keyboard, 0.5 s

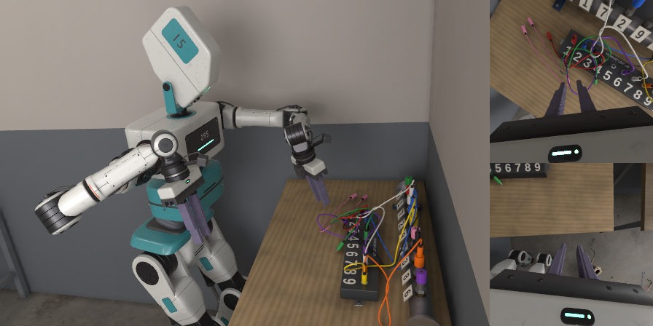R -180 610 1004, 22 97 -11, -44 0 -90, 27. L 177 708 1319, 28 95 13, 43 -1 -90, 27. Base. Camera 1659, -4 39 92, 99 11 0

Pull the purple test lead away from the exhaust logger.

L> d1 f10 k1 q1 j2
